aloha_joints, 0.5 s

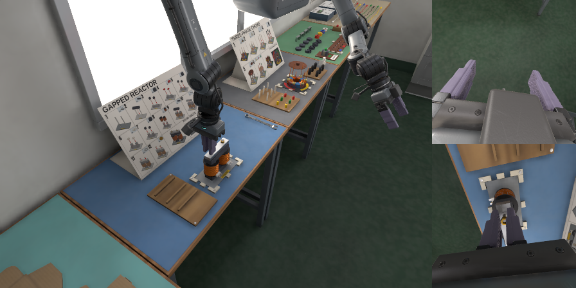R joints -10 110 -62 123 -17 -12 5, 139 -514 149, 0 0 -100, -99 -14 0, 14. L joints 34 15 -69 94 19 -75 51, 563 -1 209, 71 0 -71, 0 -100 0, 94. Torso joints 579. Base. Camera 647 -1016 799, -52 54 -66, 73 68 -1
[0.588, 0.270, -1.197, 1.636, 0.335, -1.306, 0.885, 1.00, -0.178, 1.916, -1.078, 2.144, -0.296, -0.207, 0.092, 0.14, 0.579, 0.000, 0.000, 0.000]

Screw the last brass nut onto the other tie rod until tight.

[0.588, 0.272, -1.196, 1.637, 0.335, -1.306, 0.885, 1.00, -0.184, 1.879, -1.070, 2.120, -0.304, -0.219, 0.083, 0.09, 0.579, 0.000, 0.000, 0.000]
